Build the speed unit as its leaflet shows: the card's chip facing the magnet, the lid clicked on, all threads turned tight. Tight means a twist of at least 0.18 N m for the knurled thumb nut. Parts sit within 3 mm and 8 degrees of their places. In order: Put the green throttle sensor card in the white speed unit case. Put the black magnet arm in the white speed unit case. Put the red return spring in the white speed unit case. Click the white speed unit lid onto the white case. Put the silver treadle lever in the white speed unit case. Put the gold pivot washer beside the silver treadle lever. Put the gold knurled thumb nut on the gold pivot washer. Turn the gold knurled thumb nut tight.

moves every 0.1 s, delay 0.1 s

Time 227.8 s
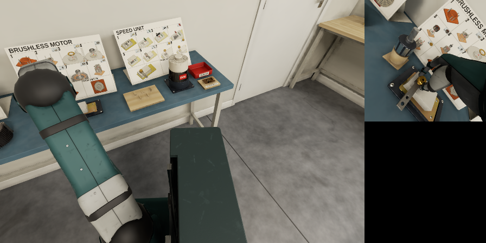C548 R362642405499600501439498579005t506533625i525561626m507545569e433555320 E408548

Rt512517494i496485494
Ri497484494
Rt504500500i497501500
Rt502497500i498503500
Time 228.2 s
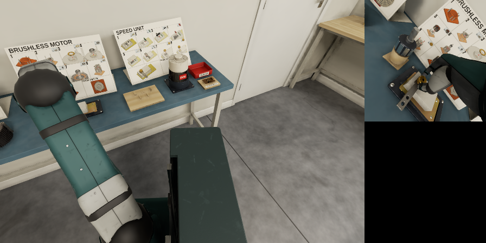C548 R362642405499600501439498579009t514530625i517564626m507545569e433555320 E408548

Rt501495499i499504500
Rt499496499i501503499
Rt493499500i507501500
Rt486503500i512497500
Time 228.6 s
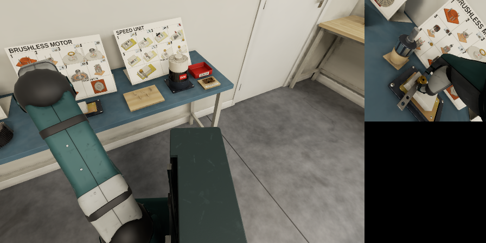C548 R362642405499600501439498579015t516526624i515568625m507545569e433555320 E408548

Rt484507500i514493500
Rt490509500i509492500
Rt500511500i501490499
Rt509515499i494486497
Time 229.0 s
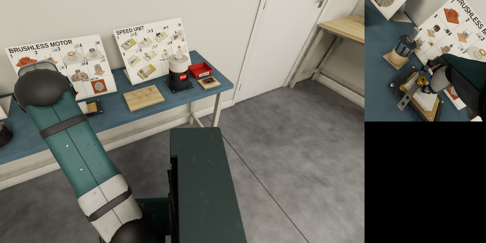C548 R362642405499600501439498579007t500531624i530562626m507545569e433555320 E408548

Rt513516497i492484494
Rt514509499i494489496
Rt514509498i494489495
Rt515510498i494489495
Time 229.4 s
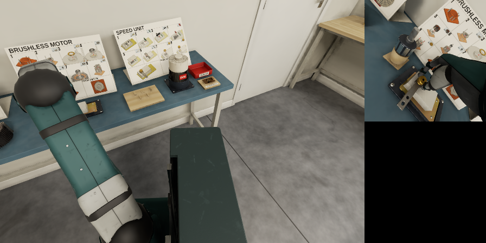C548 R362642405499600501439498579000t502536624i528558625m507545569e433555320 E408548

Rt514512496i494488494
Ri494487494
Rt513515494i494486494
Rt512516494
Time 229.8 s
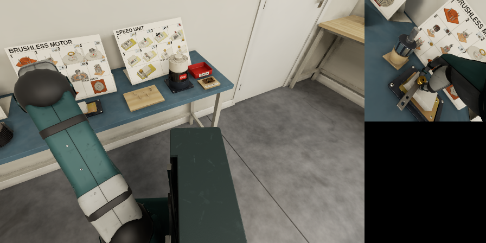C548 R362642405499600501439498579006t508532625i524562626m507545569e433555320 E408548

Rt511517494i496484495
hold
Rt503499500i497501500
Rt501495500i499504500
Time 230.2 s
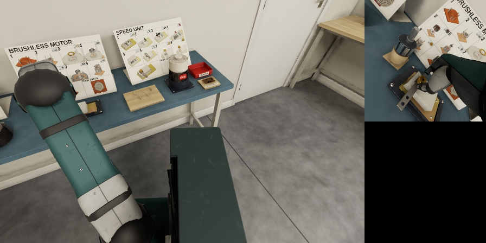C548 R362642405499600501439498579009t515530625i515564626m507545569e433555320 E408548

hold
Rt495497499i504502499
Rt489501499i511499499
Rt484506500i515495500
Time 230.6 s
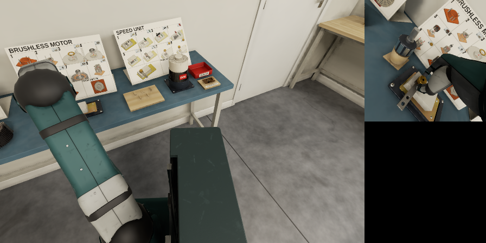C548 R362642405499600501439498579015t515526625i515568626m507545569e433555320 E408548

Rt487508500i513493500
Rt495510500i504491499
Rt506513499i496487497
Rt512516498i491484495
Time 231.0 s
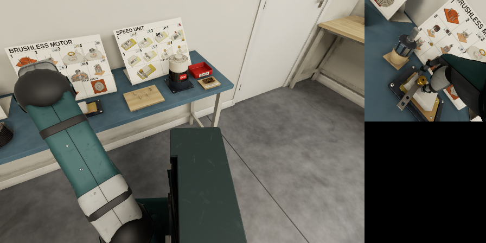C548 R362642405499600501439498579005t499533624i531561625m507545569e433555320 E408548

Rt514510499i493488497
Rt514509498i494489496
Rt514510498
Rt513512496i494488494
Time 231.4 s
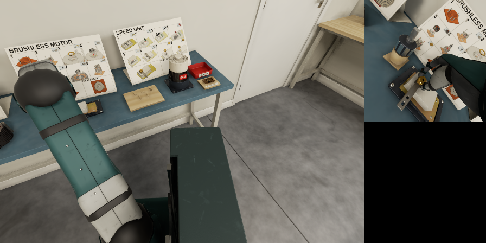C548 R362642405499600501439498579002t504535625i527559626m507545569e433555320 E408548

Rt513513496
Rt514514495i494487494
Rt513515494i495485494
Rt512517494i495484494
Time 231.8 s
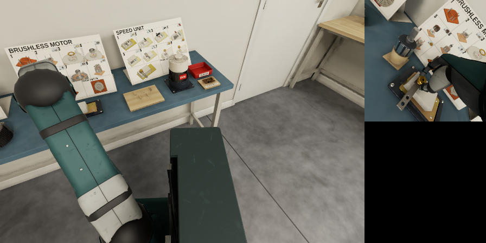C548 R362642405499600501439498579006t508532625i523562626m507545569e433555320 E408548

hold
R500500499t504500500i497501500
Rt501497499i499503500
Rt501495500i500504500
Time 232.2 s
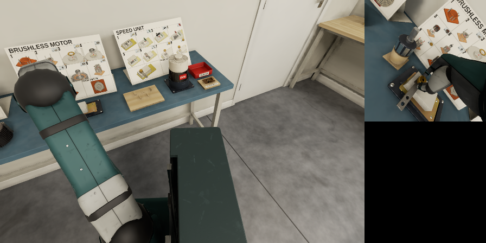C548 R362642405499600501439498579009t516530625i515564626m507545569e433555320 E408548

Rt497496500i502503500
R501500501t491499500i508500500
Rt485504500i513496500
Rt485508500i514493500
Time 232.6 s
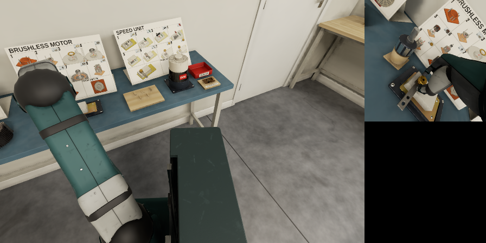C548 R363642405499600501439498579016t513525625i518568626m507545569e433555320 E408548

Rt492509499i508492499
Rt503512499i500489498
Rt511515498i493485496
Rt513515498i492485495
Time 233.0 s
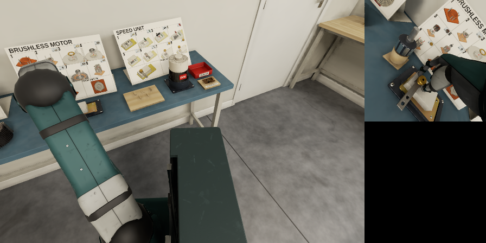C548 R363642405499600501439498579002t500535624i530559625m507545569e433555320 E408548

Rt513509499i493489496
Rt514509498
Rt514510497i494488495
Rt514512496i494488494
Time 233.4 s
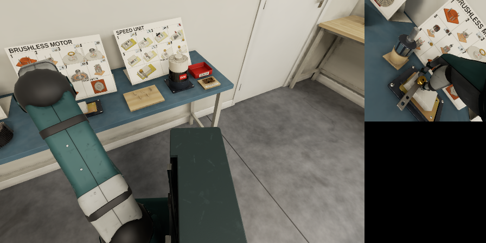C548 R363642405499600501439498579002t504535625i527559626m507545569e433555320 E408548

Rt513514495i493487494
Rt513515495
R499500499t512516494i495484494
hold
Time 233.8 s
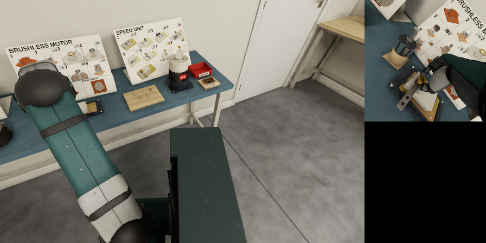C548 R363642405499600501439498579008t510531625i520563626m507545569e433555320 E408548

Rt509518494
Rt503498500i499502500
Rt501495500i499505500
Rt499496500i500505500
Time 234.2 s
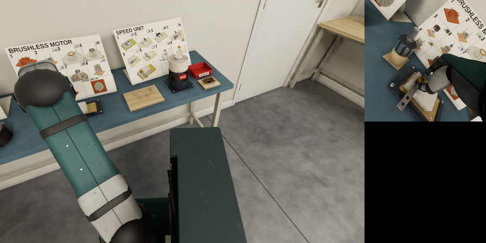C548 R362642405499600501439498579010t516530625i515564626m507545569e433555320 E408548

Rt494498500i506502500
Rt487502500i512498500
R501500501t484506500i514494500
Rt488508499i510492499
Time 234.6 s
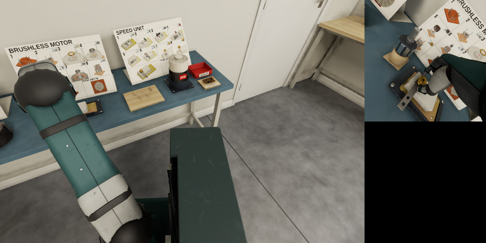C548 R362642405499600501439498579015t510526625i521568626m507545569e433555320 E408548

Rt498510499i503490499
Rt508514499i496487497
Rt513516498i492484495
Rt514510499i493489496
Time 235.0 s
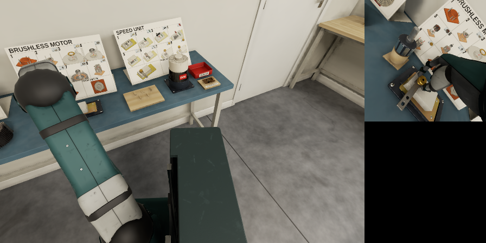C548 R363642405499600501439498579001t501536624i529558625m507545569e433555320 E408548

hold
Rt514510497i494489495
Rt513512496i494488494
Rt514513495i494487494
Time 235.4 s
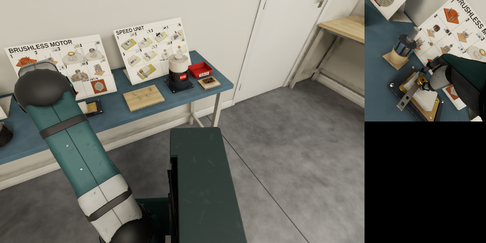C548 R362642405499600501439498579003t505534625i526559626m507545569e433555320 E408548

Rt513515495i494486494
R500500499t512516494
Rt511517494i497484495
hold
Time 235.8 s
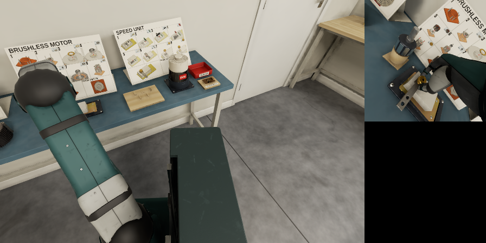C548 R362642405499600501439498579008t511531625i519563625m507545569e433555320 E408548

Rt504499500i497501500
Rt502496500i498504500
Rt501495500
Rt496497499i502503499
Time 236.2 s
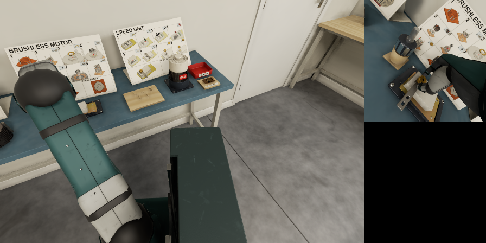C548 R362642405499600501439498579012t516529625i515566626m507545569e433555320 E408548

Rt489500500i509500500
Rt485505500i514496500
Rt486508500i513493500
Rt494509500i506491499
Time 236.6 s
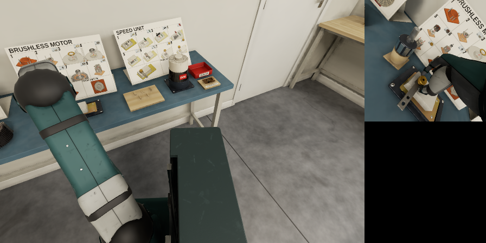C548 R362642405499600501439498579014t506527625i524567626m507545569e433555320 E408548

Rt504512499i498488497
Rt512515498i493484496
Rt515511499i493488496
R500499501
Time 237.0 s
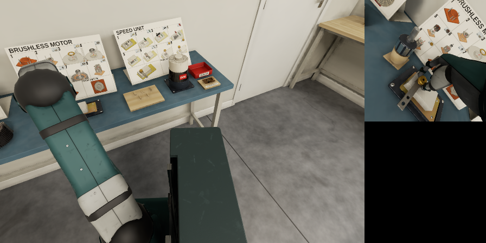C548 R362642405499600501439498579000t501536624i529557625m507545569e433555320 E408548

Rt514510498i493489495
R500500500t513512497
Rt513513495i494487494
Rt513515494i494487494
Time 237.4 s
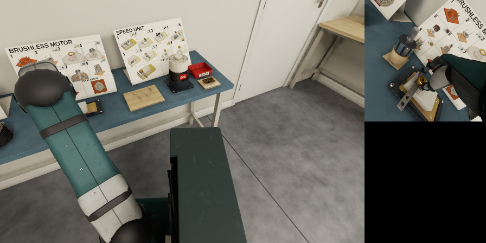C548 R362642405499600501439498579005t506532625i525560626m507545569e433555320 E408548

Ri494486494
Rt511517494
Rt509518494
Rt503500499i497501500
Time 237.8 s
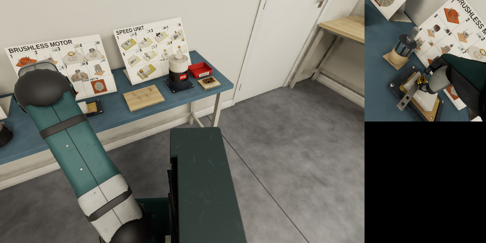C548 R362642405499600501439498579009t513530625i518563626m507545569e433555320 E408548

Rt502498499i498503500
Rt501496500i498505500
R500500499t499497500i501503500
R500500500t492499500i506501500
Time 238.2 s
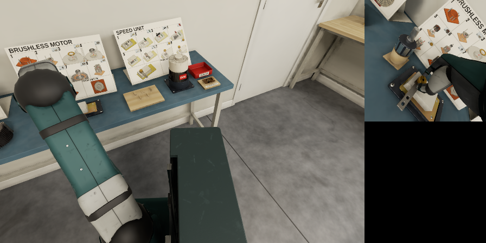C548 R362642405499600501439498579013t516528624i515567626m507545569e433555320 E408548

Rt486503500i512497500
Rt484507500i514493500
Rt490508500i510492500
Rt500511499i501490498
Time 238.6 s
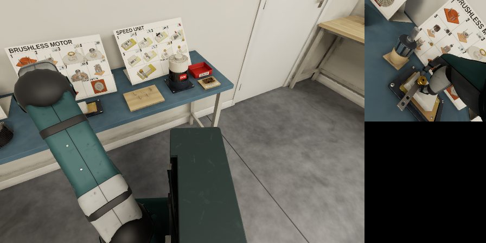C548 R362642405499600501439498579011t503529625i527565626m507545569e433555320 E408548

Rt510514498i494486496
Rt513516497i492484494
Rt515509499i494489496
Ri494489496
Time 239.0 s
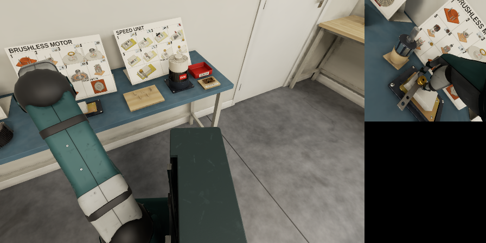C548 R362642405499600501439498579000t501536624i528557625m507545569e433555320 E408548

Rt514510498i493489496
Rt514512496i493488494
Rt514514495
Ri495486494
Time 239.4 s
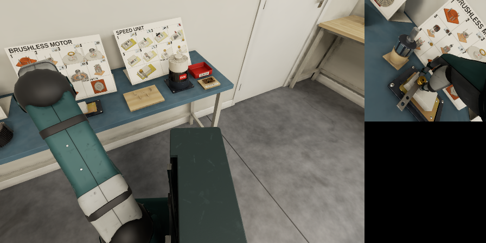C548 R362642405499600501439498579005t506532625i524560626m507545569e433555320 E408548

Rt512517494i495485494
Rt511517494
Ri499484495
Rt503499499i499502500
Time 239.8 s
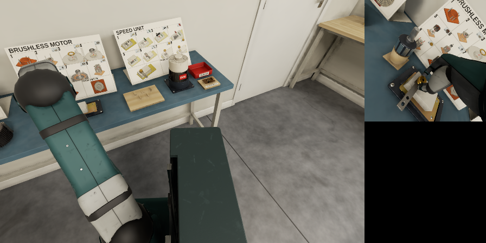C548 R362642405499600501439498579009t514530625i516563625m507545569e433555320 E408548

Rt501496499i499505500
Rt499495500
Rt495497500i504502500
Rt488501500i511499500
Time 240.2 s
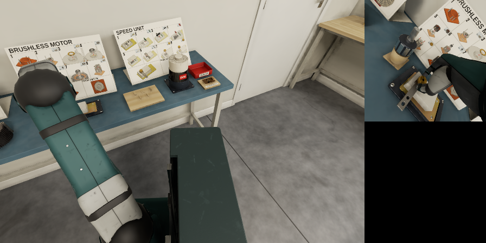C548 R362642405499600501439498579014t516527624i515567625m507545569e433555320 E408548

Rt485506500i515495500
Rt487508500i513493500
R501500500t496510500i504491499
Rt506513499i496487497
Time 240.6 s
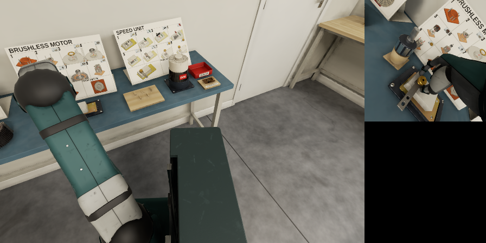C548 R362642405499600501439498579009t501530624i530564626m507545569e433555320 E408548

Rt512516498i491484495
Rt514510499i493488496
hold
Rt514510498
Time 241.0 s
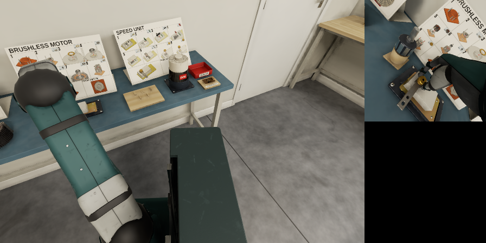C548 R363642405499600501439498579001t502536625i527559625m507545569e433555320 E408548

Rt513512497i494488495
Rt513513495i493487494
Rt513514495i493486494
R499501500t513515494i495485494
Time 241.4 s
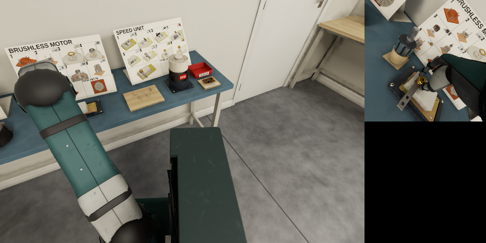C548 R363642405499600501439498579005t507533625i524561626m507545569e433555320 E408548

Rt511517494i496484494
R500500499
Rt504500500i497501500
Rt502497500i499503500
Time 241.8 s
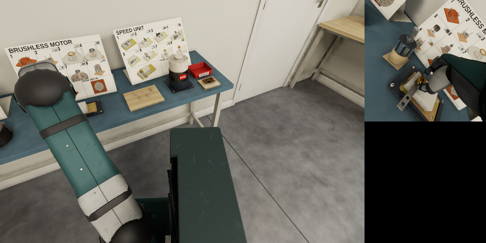C548 R362642405499600501439498579009t514530625i516564626m507545569e433555320 E408548

Rt501495500i499505500
Rt498496499i502503499
Rt491499499i508500499
R501500501t486504500i514496500
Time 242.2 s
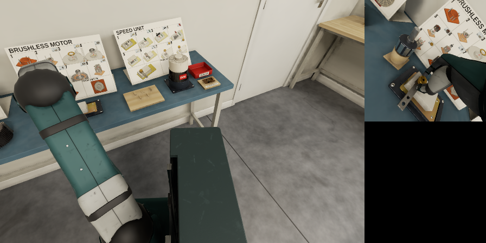C548 R362642405499600501439498579015t516526625i515568626m507545569e433555320 E408548

Rt485508500i514493500
Rt492509500i508492500
Rt502512499i499489498
Rt511515498i493485496
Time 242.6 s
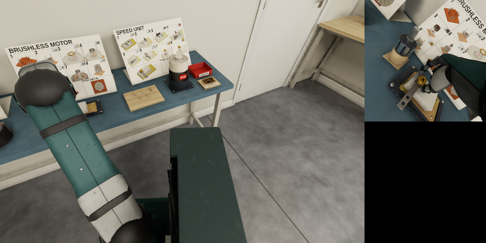C548 R363643405499600501439498579006t500532625i531562625m507545569e433555320 E408548

Rt513515497i492485495
Rt514509499i494489496
Ri494489496
Rt514510498i493488495
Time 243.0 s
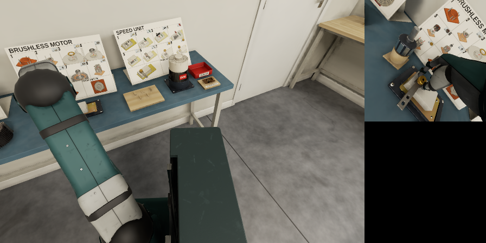C548 R363643405499600501439498579000t503536624i528558625m507545569e433555320 E408548

Rt514512496
Ri493487494
Rt513515494i494486494
R500500499t513516494i495485494
